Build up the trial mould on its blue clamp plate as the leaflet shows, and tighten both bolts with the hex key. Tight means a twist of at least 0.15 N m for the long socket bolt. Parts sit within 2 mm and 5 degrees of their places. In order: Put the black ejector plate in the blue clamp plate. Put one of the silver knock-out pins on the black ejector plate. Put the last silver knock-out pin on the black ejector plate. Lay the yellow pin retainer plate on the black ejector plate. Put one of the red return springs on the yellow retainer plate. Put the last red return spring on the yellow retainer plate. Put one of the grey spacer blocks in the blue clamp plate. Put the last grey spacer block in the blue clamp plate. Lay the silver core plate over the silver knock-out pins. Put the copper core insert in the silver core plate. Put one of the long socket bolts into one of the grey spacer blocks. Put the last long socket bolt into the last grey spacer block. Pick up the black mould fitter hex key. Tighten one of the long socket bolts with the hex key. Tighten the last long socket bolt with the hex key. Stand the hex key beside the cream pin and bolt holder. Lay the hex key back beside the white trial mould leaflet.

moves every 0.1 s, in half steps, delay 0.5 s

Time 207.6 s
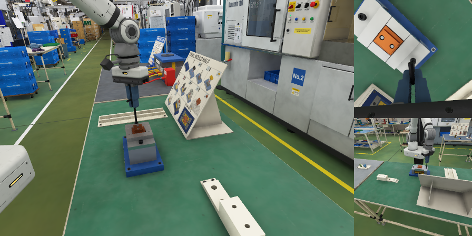C524 R461564422500600500411500545006e408450369

R499500498500374500500
R500500500498374501500
R500500500498374501500
R500500500500374500500
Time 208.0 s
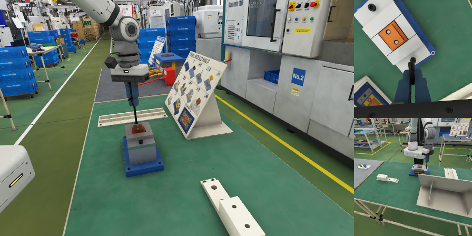C524 R461563422500600500400500508006e407450368

R499498498500374500500
R499498498500376500500
R500500500497376499500
R500500500497374499500
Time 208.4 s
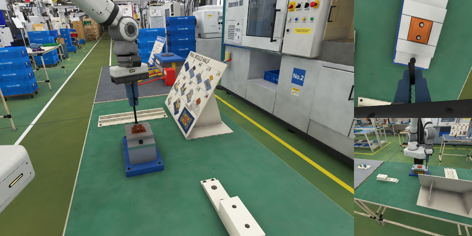C524 R461563422500600499430500429006e407450368

R500500500500374500500
R500498500500374500500
R501500497500374500500
R502500499499374498500
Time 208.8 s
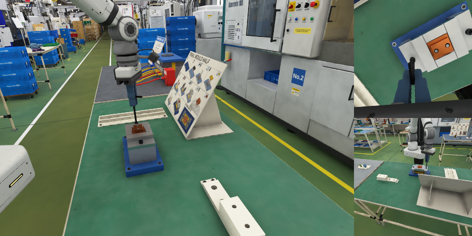C524 R461563422500600500508500400006e407449368

R502500499499374498500
R500498500497374499500
R500498500498374501500
R500500500500374500500
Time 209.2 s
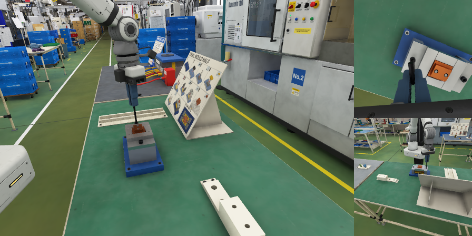C524 R461563422500600501582500443006e407449368

R500500500500374500500
R500500500499374498500
R499500503499374498500
R501500502500374500500
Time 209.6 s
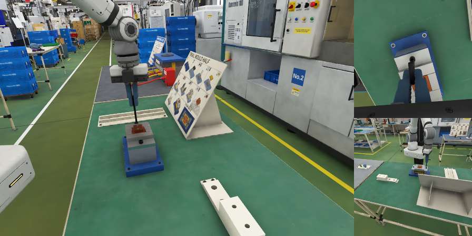C524 R461563421500600500597500526006e407450368

R500498500500382500500
R500500500500422500500
R500502500
R500506500500494500500
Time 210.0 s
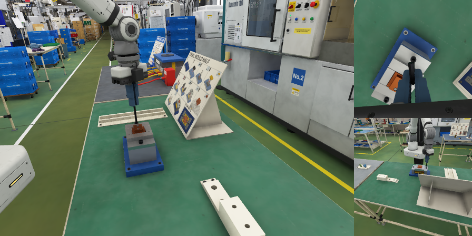C524 R461563422500600500542500591006e407450368

R500508500
R500508500
hold
hold
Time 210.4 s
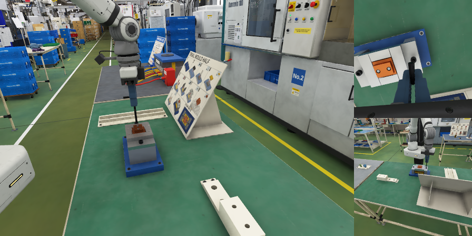C524 R461563422500600500487500599006e408450368

R502506499
R503504501
R501504502
R499504503
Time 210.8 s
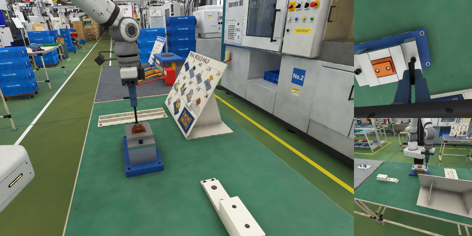C524 R462563422500600500487500599006e408450368

R496504500
R494504499
R497504495
R500504496
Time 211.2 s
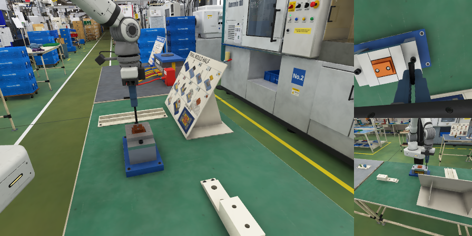C524 R462563422499600500487500599006e408450369

R502504496
R504504500
R503506501
R500508500
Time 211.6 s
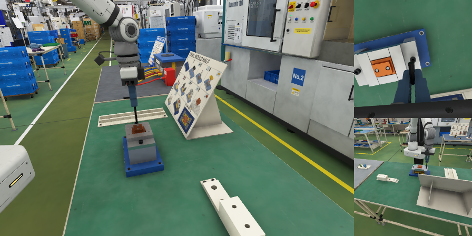C524 R461563422500600501487500599006e407450368

R497508499
hold
hold
R502506499498492501500
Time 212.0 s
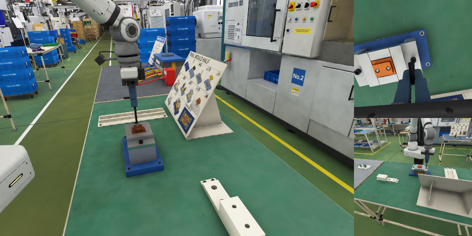C524 R462563422499600500487499599006e408450368

R503504501498490501500
R501504502498504501500
R498504504500520500500
R494504502500506500500
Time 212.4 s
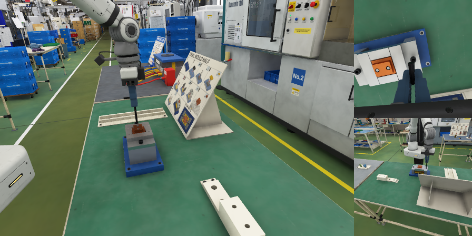C524 R462563422500600500487500599006e408450368

R493504497500486500500
R496504493500496500500
R502504492501516502500
R505502497499506503500
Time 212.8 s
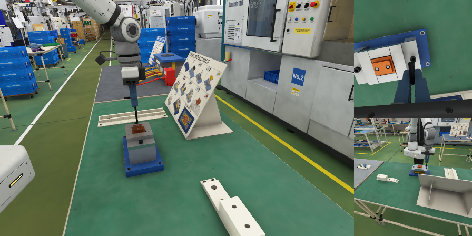C524 R462563422500600500489500599006e408450369

R507502500498484501500
R503504501498488497500
R500504500498504497500
R497502499499510498500
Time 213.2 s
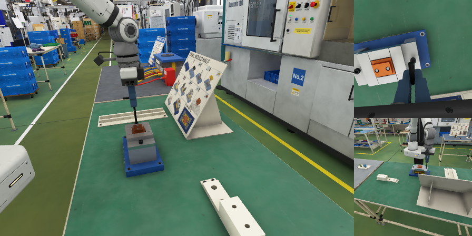C524 R461563422500600501489499599006e408450368

hold
hold
hold
hold
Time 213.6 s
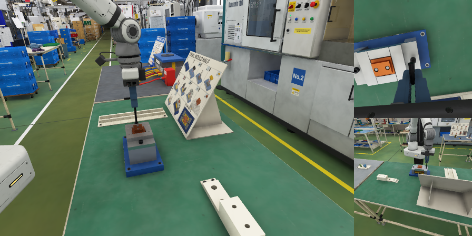C524 R462564422500600500485500599006e408450369

R499500498500544500500
R499500498500590500500
R499500498501616502500
R499500498501616502500
R500500500501616502500
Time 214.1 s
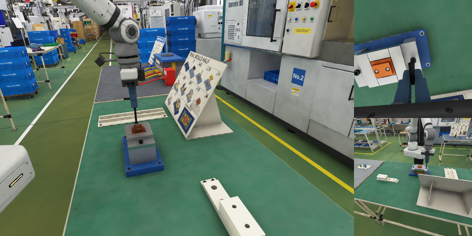C524 R462564422500600500487500599006e408450369

R500500500500616500500
R500500500500616500500
R500500500500616500500
R500500500500616500500
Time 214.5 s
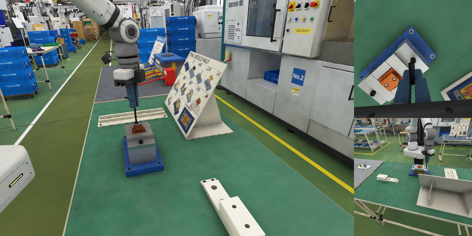C524 R461564422500600501553500585006e408450368

R500500500500618500500
R500500500502618499500
R500500500502616499500
R500500500502616499500
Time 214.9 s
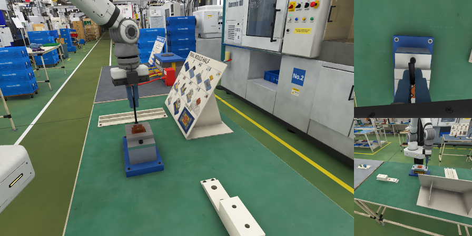C524 R461564422500600500598500520006e408450369

R500500500500616500500
R502500499500618500500
R502500499500618500500
R502500499502616499500
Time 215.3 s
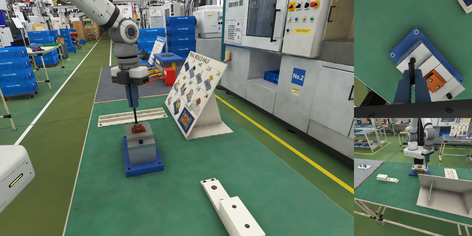C524 R461564422500600500582500443006e408450369

R502500499499616498500
R502500499499616498500
R502500499499612498500
R502500499499586498500
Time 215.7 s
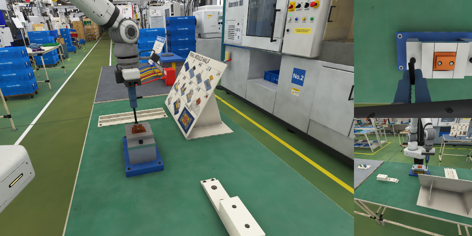C524 R461564422499600500515500401006e408450369

R502500499499558498500
R502500499500540500500
R499500498500536500500
R499500498500536500500
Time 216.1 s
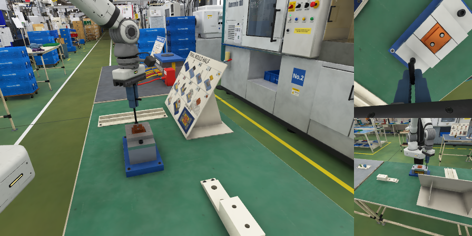C524 R461564422500600500440500420006e408450369

R500500500499536498500
R500500500500536500500
R502500499500536500500
R502500499500536500500
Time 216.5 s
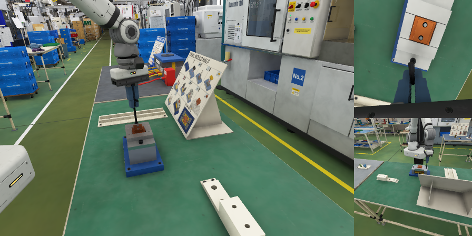C524 R461564422500600500416500445006e408450369

R500500500499536498500
R500500500499536498500
R500500500500536500500
R502500499500538500500
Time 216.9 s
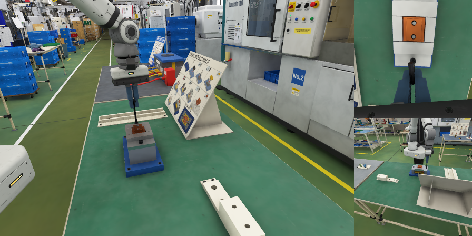C524 R461564422500600500405500468006e408450369

R502500499500536500500
R500500500499528498500
R500500500500492500500
hold
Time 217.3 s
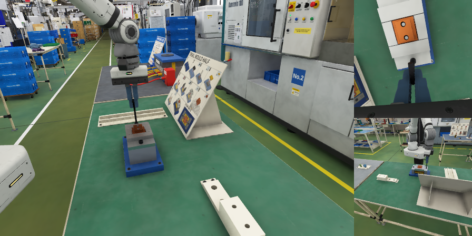C524 R461564422500600500400500492006e408450369

hold
hold
hold
R506474491500498500500
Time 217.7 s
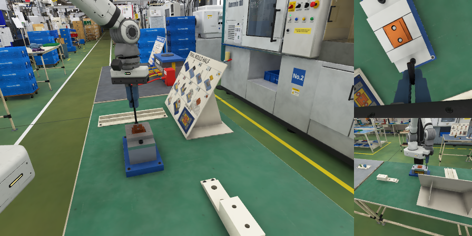C524 R461564422499600499400499506006e408450369

R516450480500494500500
R539444449499482498500
R557460426499468498500
R570478413500460500500
R573486409500458500500
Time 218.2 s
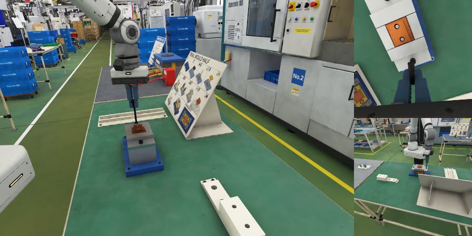C524 R461564422499600500400499501006e408450368

R571494410499460498500
R571498410497460499500
R572504412497458499500
R572506412499458498500
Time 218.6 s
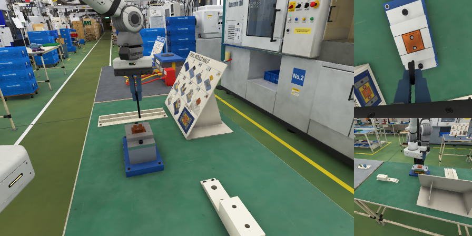C524 R470555411500600500401500486006e409447361

R570506413499458498500
R569508411500458500500
R570512413500458500500
R569516411499458498500
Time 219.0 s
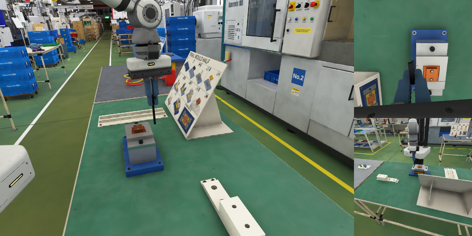C524 R484554393500600500409499458006e415448354

R569518411497458499500
R569520411497458499500
R572524412500458500500
R572528412500460500500
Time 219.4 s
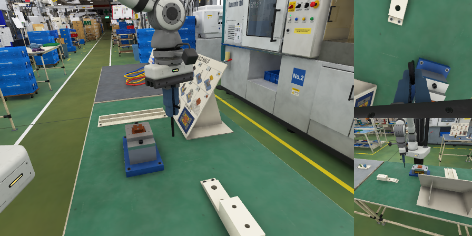C524 R499556376500600500425500434006e423452348

R567536415499462498500
R561544424499466498500
R542546447499478498500
R524542471500490500500
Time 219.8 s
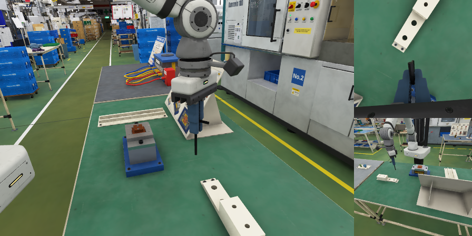C524 R513560358500600500448500415006e433458341

R508526490499496498500
hold
hold
hold
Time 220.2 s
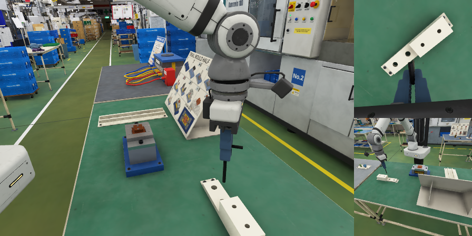C524 R526567342500600500470500404006e443467335

hold
R499500498
R497502495
R496504490
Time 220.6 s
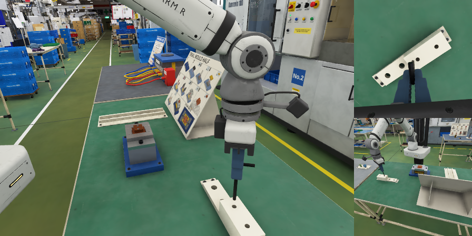C524 R528572340501600500473500404006e445469335

R497506488
R497506488
R497508492
R499508498
R500510500
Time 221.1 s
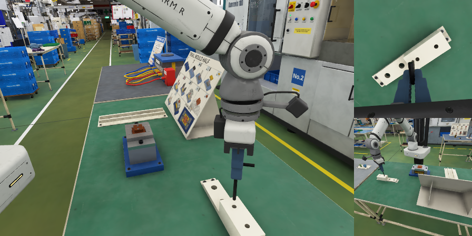C524 R528572339501600500473500404006e445469334

R500512500
R500512500
R500512500
R498510501
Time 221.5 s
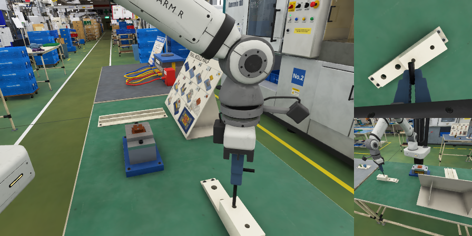C524 R527574337501600500473500404006e445469333

R498512501
R500512500
R500512500
R500512500
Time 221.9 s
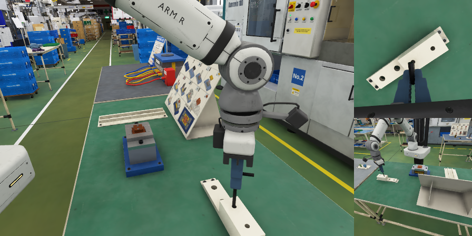C524 R527576337501600500473500404006e446470333

R500512500
R500512500
R500510500
R498510501
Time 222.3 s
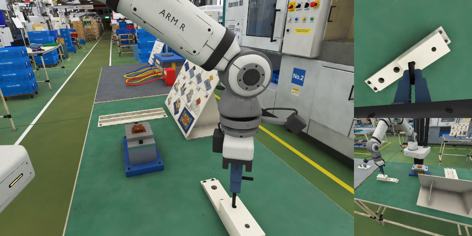C524 R527579337501600500473500404006e447471334

R500512500
R500512500
R500512500
R500512500
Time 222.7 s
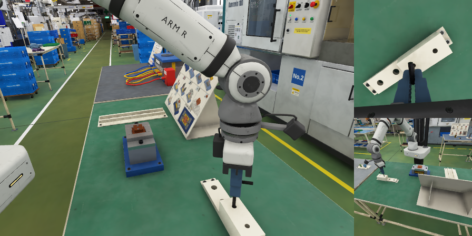C524 R527581337501600500473500404006e448472334

R500512500
R500510500
hold
R500500500
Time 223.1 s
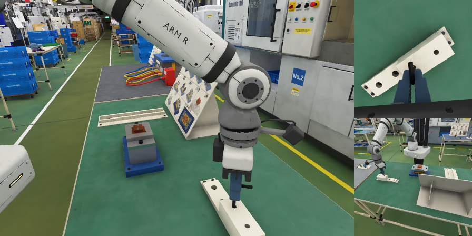C524 R527584337501600500473500404006e449474334

hold
hold
hold
hold
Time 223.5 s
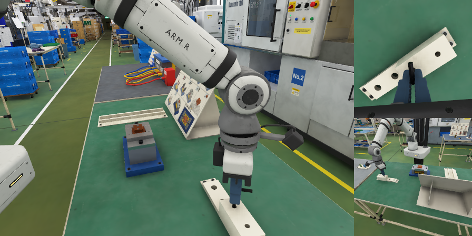C524 R527585337501600500473500404006e449474334

hold
R497500499500500500520
hold
hold
hold
